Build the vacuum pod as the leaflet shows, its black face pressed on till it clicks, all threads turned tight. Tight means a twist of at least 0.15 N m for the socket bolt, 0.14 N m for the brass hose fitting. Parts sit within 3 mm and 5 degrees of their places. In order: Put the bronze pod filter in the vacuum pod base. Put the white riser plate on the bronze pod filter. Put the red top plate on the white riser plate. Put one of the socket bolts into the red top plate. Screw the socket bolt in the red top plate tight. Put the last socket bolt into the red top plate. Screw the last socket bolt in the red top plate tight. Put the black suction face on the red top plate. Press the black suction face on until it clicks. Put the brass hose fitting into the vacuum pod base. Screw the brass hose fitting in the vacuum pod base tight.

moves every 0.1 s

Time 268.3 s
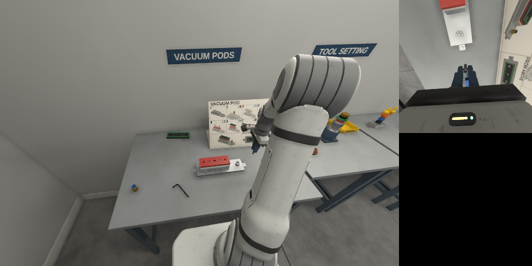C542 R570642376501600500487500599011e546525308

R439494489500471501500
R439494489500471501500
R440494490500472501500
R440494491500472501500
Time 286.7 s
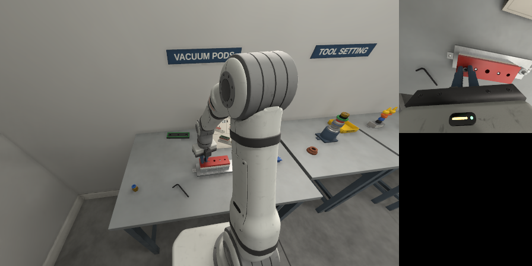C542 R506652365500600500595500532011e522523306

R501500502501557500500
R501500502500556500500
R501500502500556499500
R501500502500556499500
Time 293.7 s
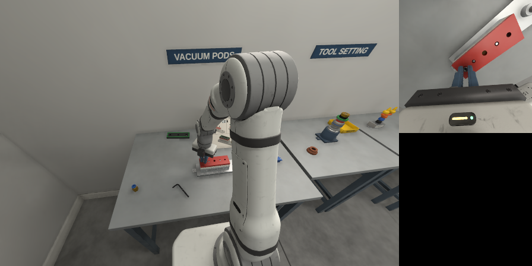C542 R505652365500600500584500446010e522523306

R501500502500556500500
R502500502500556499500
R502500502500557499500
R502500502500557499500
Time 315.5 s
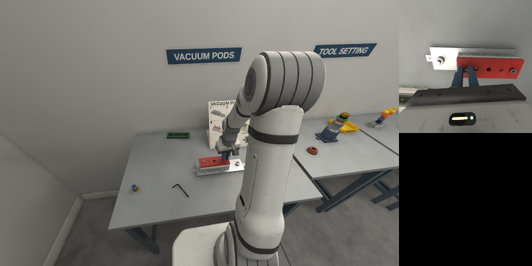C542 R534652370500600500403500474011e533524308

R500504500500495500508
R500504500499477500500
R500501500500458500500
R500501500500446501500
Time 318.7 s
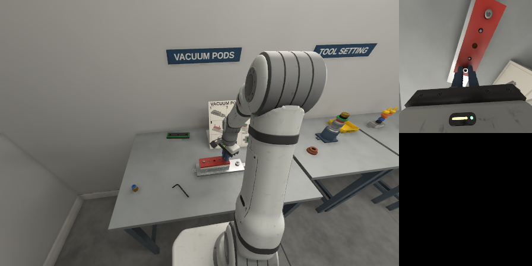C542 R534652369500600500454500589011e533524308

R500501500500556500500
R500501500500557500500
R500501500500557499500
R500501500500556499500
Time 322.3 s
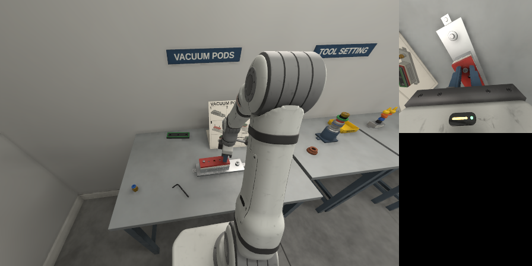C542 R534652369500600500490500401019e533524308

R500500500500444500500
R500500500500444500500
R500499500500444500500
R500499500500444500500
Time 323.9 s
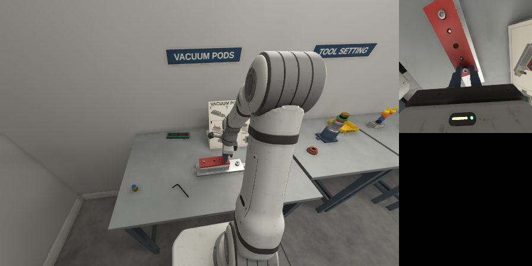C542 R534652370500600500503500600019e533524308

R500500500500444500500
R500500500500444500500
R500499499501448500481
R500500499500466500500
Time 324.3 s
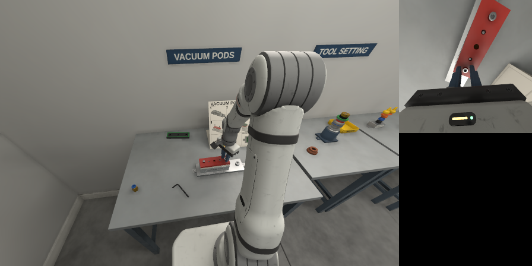C542 R534652369500600500434500575015e533524308

R500500500500489500500
R500500500500519500500
R500500500500543500500
R500500500500554500500
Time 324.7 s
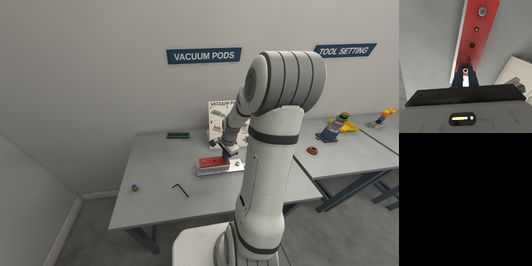C542 R534652369500600500463500593011e533524307

R500500500500556500500
R500500500500556500500
R500500500500556500500
R500500500500557500500
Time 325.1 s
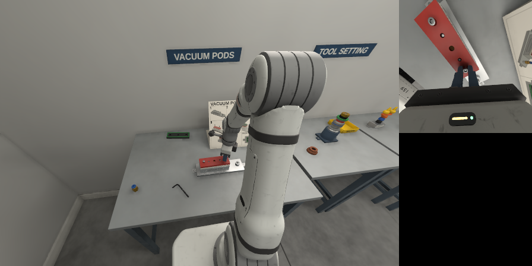C542 R534652369500600500541500591011e533524307

R500500500500557500500
R500500499500556500500
R500500499499556500500
R500500499499556500500
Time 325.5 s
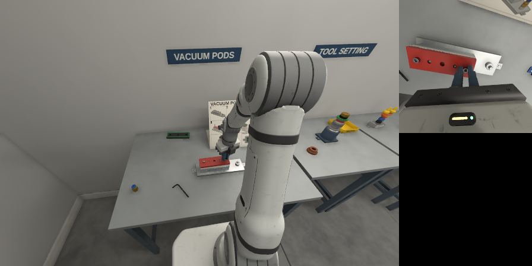C542 R534652370500600500594500534011e533523307

R500500499499556500500
R500500499500556500500
R500500499500557500500
R500500499499557500500
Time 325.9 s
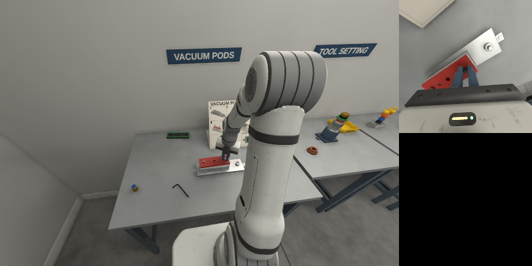C542 R534652370500600501589500455011e533523307

R499500499499556500500
R499500499499556500500
R499500499500556500500
R499500499500557500500
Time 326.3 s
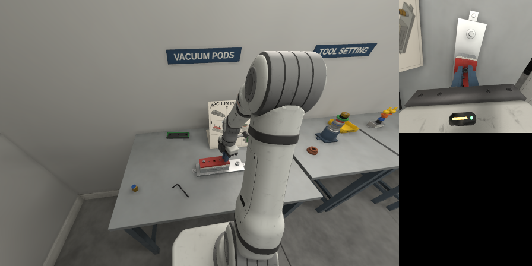C542 R534652369500600501530500405011e533523307

R499500499499557500500
R499500500499556500500
R499500500500556500500
R499500500500556500500
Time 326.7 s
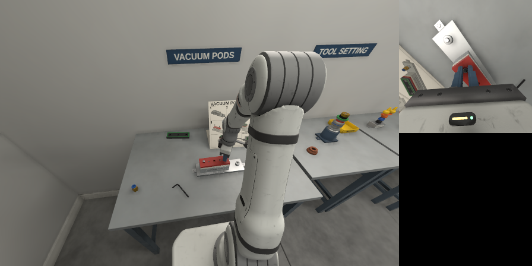C542 R534652369500600500452500412011e533524308

R499500500500557500500
R499500500500557500500
R499500500500553500500
R499500500500534500500
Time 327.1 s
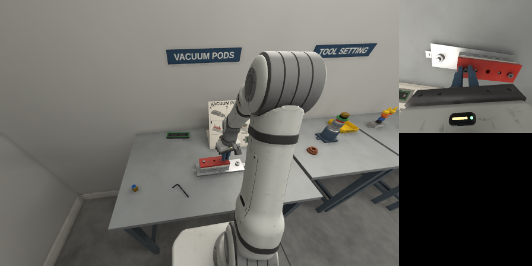C542 R534652369500600500407500463011e533524308

hold
R500500501500502500500
hold
R500500501500500500510
R500500501500499500508
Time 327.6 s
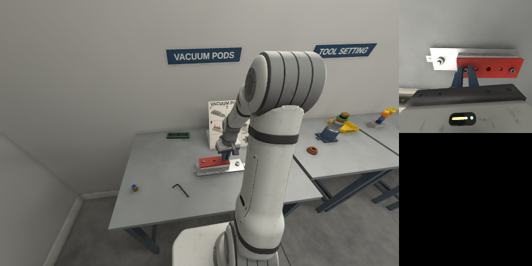C542 R534652369500600500403500475011e533524308

R500500501500495500500
R500500500500476500500
R500500500500457500500
R500500500500446500500
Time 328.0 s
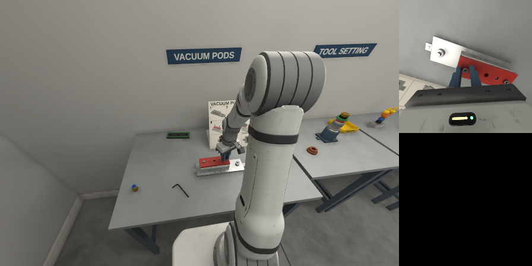C542 R534652370500600500422500438019e533524308

R500500500500444501500
R500500500500443501500
R500499500500443500500
R500499500501444500500
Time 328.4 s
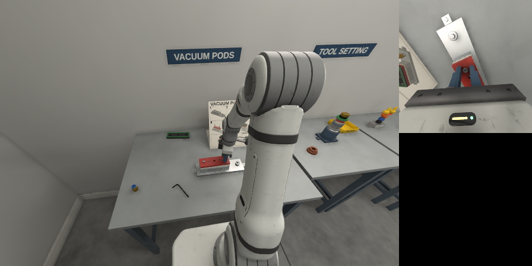C542 R534652370500600500491500400019e533524308

R500500500500444500500
R500500499500444500500
R500500500500443500500
R500499500500443501500
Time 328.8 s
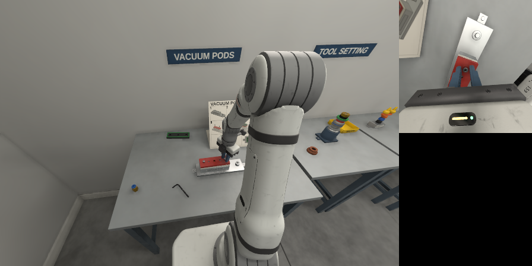C542 R534652369500600500558500418019e533524308

R500500500500444501500
R500500500500444500500
R500500500500444500500
R500499500500444500500
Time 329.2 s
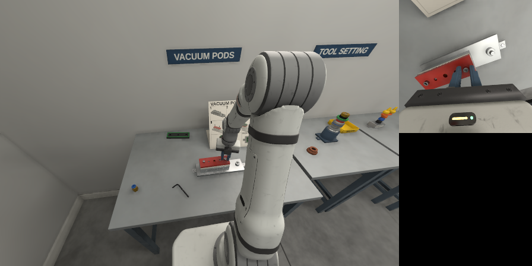C542 R534652370500600500600500495019e533524308

R500500500500444500500
R500500500500443500500
R500500499500443500500
R500499500500444500500
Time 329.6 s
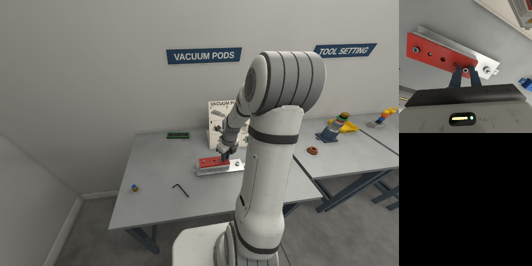C542 R534652369500600500573500569019e533524308

R500499500500444500500
R500500500500444500500
R500500500500443501500
R500500500500443501500
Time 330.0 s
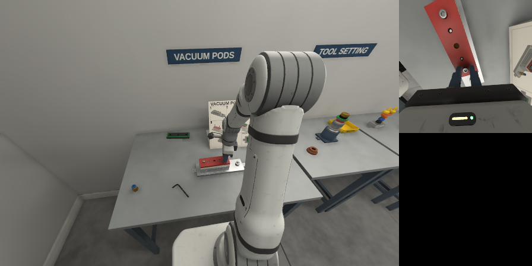C542 R534652369500600500500500600019e533524308

R500500500500444500500
R500500500501444500500
R500499500501447500481
R500499500500465500500
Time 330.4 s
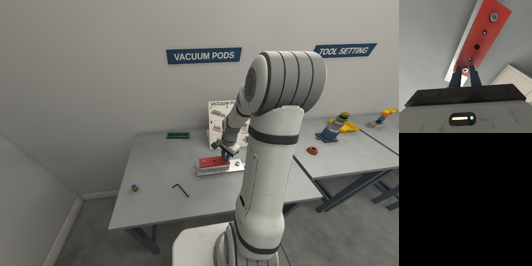C542 R534652370500600500431500573015e533524308

R500500500500489500500
R500500500500520500500
R500501500500543500500
R500501500500555500500
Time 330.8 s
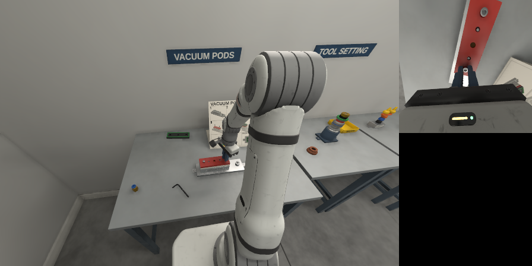C542 R534652370500600500460500592010e533523307

R500501500500557500500
R500501500500557500500
R500501500500557500500
R500501500500557500500
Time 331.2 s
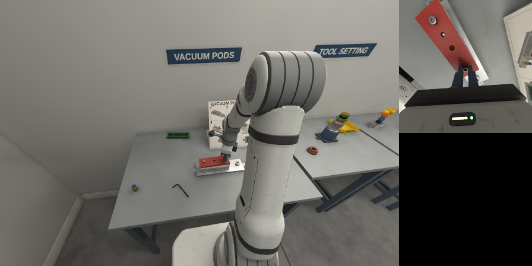C542 R534652370500600500539500592010e533523308

R500501500500557500500
R500501500500557500500
R500501500500557500500
R500501500499557500500
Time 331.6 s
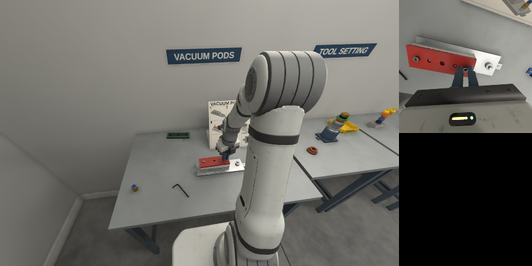C542 R534652370500600500593500536010e533523307

R500501500499557500500
R500501500500557500500
R500501500500557500500
R500501500500557500500
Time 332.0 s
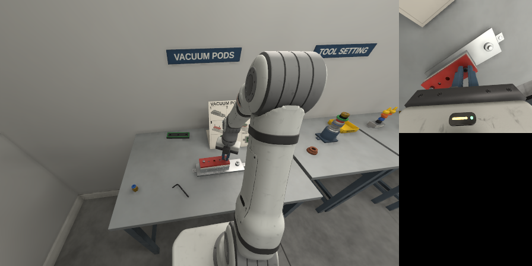C542 R534652370500600500590500457010e533524308

R500501500500557500500
R500501500499557500500
R500501500499556500500
R500501500500556500500
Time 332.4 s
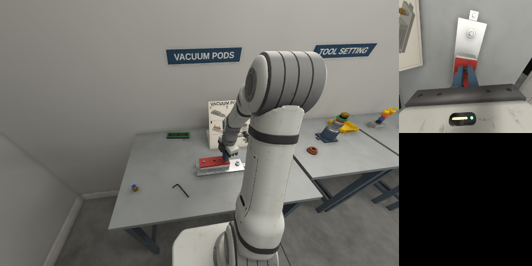C542 R534652370500600500531500405010e533524308

R500501500500557499500
R500501500500557499500
R500501500500557500500
R500501500500556500500
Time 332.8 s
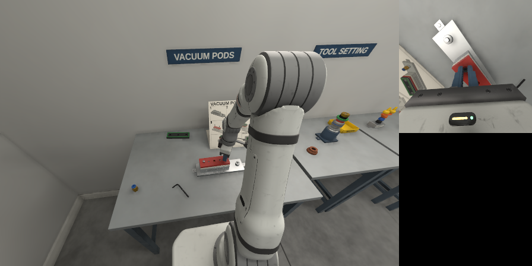C542 R534652370500600500461500408010e533524308

R500501500500556500500
R500501500500557500500
R500501500500553500500
R500501500500534500500
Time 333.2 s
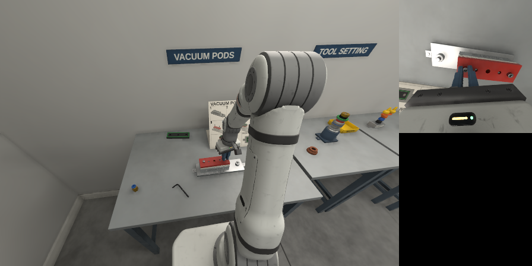C542 R534652370500600500405500469010e533524308

R500501500500514500500
hold
hold
R500501500500499500510
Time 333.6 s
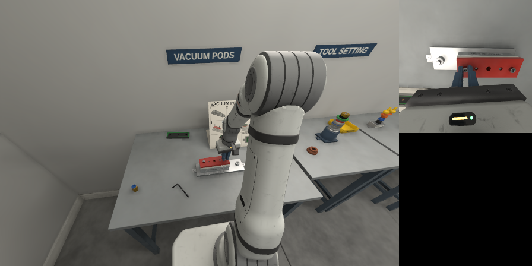C542 R534652369500600500403500475010e533523308

R500501500500494500509
R500501500500476500500
R500500500500457500500
R500499500500446500500
